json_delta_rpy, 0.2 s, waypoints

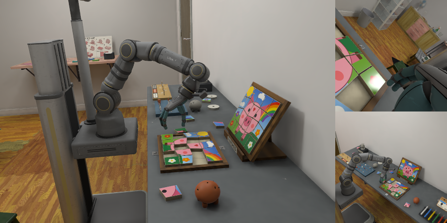R 339 -254 48, 0 -2 -100, -100 -10 0, 55, tips 13 6 104, 20 73 105, 6 73 106. Base. Camera 259 -1147 420, 6 94 -33, 100 -8 -5

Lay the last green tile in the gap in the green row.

{"arm": {"position": {"x": 27.9, "y": 29.0, "z": -0.3}, "rotation": {"roll": 0.0, "pitch": 0.0, "yaw": 6.0}, "grip": 0.69, "thumb": {"thumb_x": -0.3, "thumb_y": -0.3, "thumb_z": 0.0}, "index": {"index_x": 0.0, "index_y": 0.2, "index_z": 0.0}, "middle": {"middle_x": 0.0, "middle_y": 0.2, "middle_z": 0.0}}, "base": {"forward": -0.1, "left": 0.1, "turn_left": 0.0}}
